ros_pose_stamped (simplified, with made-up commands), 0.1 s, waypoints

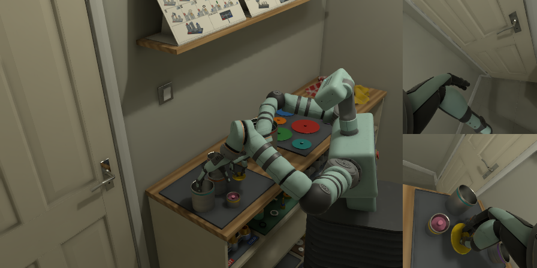R 490 87 135, 0 -1 -100, 97 24 -1, 8, tips 12 28 104, 20 48 105, 6 49 106. L 472 467 365, 0 0 -100, -80 -61 0, 81, tips 13 10 103, 18 -89 104, 3 -90 105. Base. Camera 119 1462 1168, 31 -81 -50, -94 -33 -6
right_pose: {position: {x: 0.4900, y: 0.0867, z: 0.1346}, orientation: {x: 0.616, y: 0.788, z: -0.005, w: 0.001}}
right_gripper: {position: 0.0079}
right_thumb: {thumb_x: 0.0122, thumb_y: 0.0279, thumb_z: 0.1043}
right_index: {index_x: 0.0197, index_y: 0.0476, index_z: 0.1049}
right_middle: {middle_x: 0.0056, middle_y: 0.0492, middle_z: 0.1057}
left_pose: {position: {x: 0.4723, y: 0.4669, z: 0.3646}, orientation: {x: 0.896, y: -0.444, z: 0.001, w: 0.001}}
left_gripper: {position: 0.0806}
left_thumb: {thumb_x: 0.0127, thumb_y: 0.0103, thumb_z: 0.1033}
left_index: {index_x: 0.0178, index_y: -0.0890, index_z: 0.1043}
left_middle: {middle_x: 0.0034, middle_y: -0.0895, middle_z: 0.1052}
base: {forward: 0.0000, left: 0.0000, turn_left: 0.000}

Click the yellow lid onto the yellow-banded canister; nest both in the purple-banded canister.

right_pose: {position: {x: 0.4978, y: 0.1221, z: 0.1133}, orientation: {x: 0.612, y: 0.791, z: 0.001, w: 0.000}}
right_gripper: {position: 0.0000}
right_thumb: {thumb_x: 0.0125, thumb_y: 0.0426, thumb_z: 0.0994}
right_index: {index_x: 0.0183, index_y: 0.0411, index_z: 0.1024}
right_middle: {middle_x: 0.0050, middle_y: 0.0401, middle_z: 0.1016}
left_pose: {position: {x: 0.4723, y: 0.4663, z: 0.3648}, orientation: {x: 0.893, y: -0.450, z: -0.001, w: -0.001}}
base: {forward: -0.0006, left: -0.0003, turn_left: 0.001}
